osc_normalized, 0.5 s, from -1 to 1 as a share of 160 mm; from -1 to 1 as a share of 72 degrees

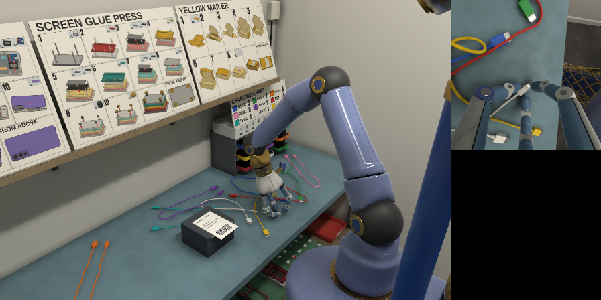R 412 -154 21, -30 -18 -94, -84 51 17, 22, tips 0 -19 146, 16 9 147, -17 10 147. Base. Camera -130 734 759, 59 -67 -45, -75 -66 0

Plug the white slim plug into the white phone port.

[0.003, 0.015, 0.165, 0.130, -0.216, 0.002, 0.78, 0.000, 0.008, -0.005, -0.014, -0.009, -0.009, 0.017, -0.008, -0.006, 0.000, 0.000, 0.000]
